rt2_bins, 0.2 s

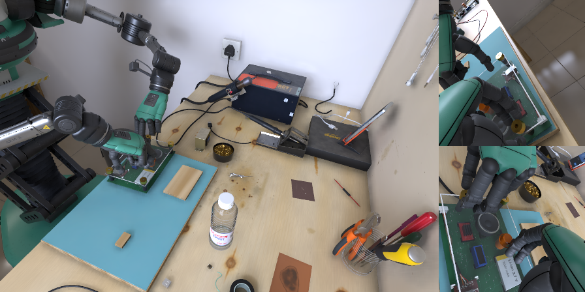R 548 -29 61, 1 -1 -100, 63 78 0, 47, tips 15 17 124, 24 79 125, 6 78 125, -10 41 65, -22 40 58. L 507 98 65, 1 0 -100, -6 100 0, 20, tips 15 -29 124, 23 -64 125, 7 -65 125, -10 -41 64, -22 -40 58. Base. Camera 926 -399 558, -27 72 -64, 91 41 7

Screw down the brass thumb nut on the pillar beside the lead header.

0 128 128 128 128 128 128 127 128 128 128 128 128 128 128 128 128 128 128 128 128 128 128 128 128 128 128 129 200 201 128 128 128 128 128 128 128 128 128 128 128 129 128 128 128 128 128 128
